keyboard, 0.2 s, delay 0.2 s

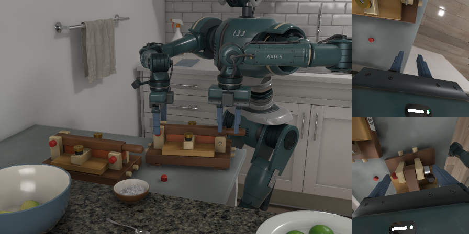R -55 430 1229, 0 100 0, 15 0 99, 110. L 145 375 1038, 0 100 1, 97 0 -25, 35. Base. Camera 543, 0 31 95, 100 1 0

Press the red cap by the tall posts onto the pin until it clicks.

R> f2
